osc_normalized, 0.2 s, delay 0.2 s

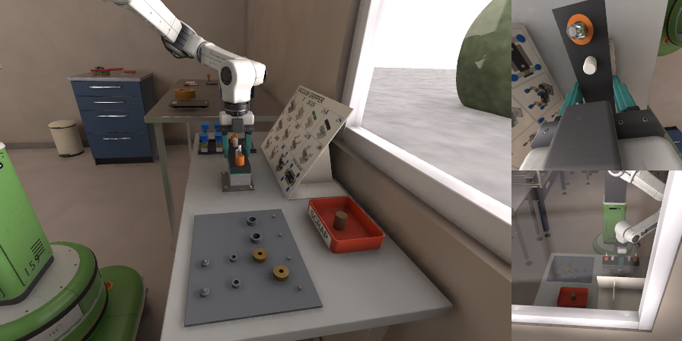R 630 41 104, 1 0 -100, -100 0 -1, 56. Base. Camera 564 -649 395, 16 88 -45, 99 -16 3

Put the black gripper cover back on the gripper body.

[0.000, 0.002, -0.003, 0.000, 0.008, -0.002, -0.44, 0.000, 0.000, 0.000]
